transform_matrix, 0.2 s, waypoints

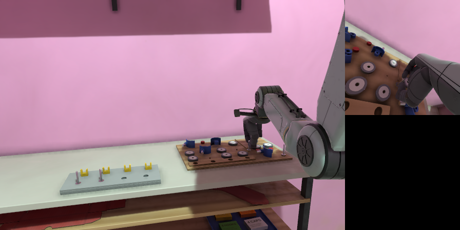R 1 -591 36, -2 -10 -99, -19 -98 10, 7, tips 22 37 128, 24 75 131, 8 53 89, -13 48 79. Base. Camera 385 254 378, -9 -97 -23, -99 10 -4
matrix: 0.981 -0.192 -0.020 0.001 -0.193 -0.976 -0.098 -0.591 -0.001 0.100 -0.995 0.036; gripper: 0.007; thumb: 0.022 0.037 0.128; index: 0.024 0.075 0.131; middle: 0.008 0.053 0.089; ring: -0.013 0.048 0.079
base: 0.000 0.000 0.000

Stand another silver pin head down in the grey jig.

matrix: 0.981 -0.193 -0.020 0.001 -0.194 -0.976 -0.101 -0.591 0.000 0.103 -0.995 0.024; ring: -0.013 0.048 0.080
